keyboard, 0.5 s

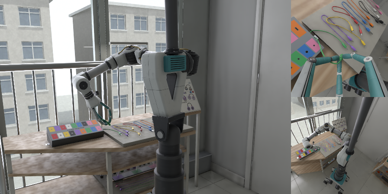R -239 419 1417, 38 86 34, 72 -4 -69, 7, tips 0 -7 198, 14 8 199, -6 3 199. Base. Camera 533, 0 18 98, 100 1 0

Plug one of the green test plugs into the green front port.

> a29 r29 w2 k1 e5 j19 x7 thumb 0 2 -1 index -2 -1 -1 middle 2 -1 -1
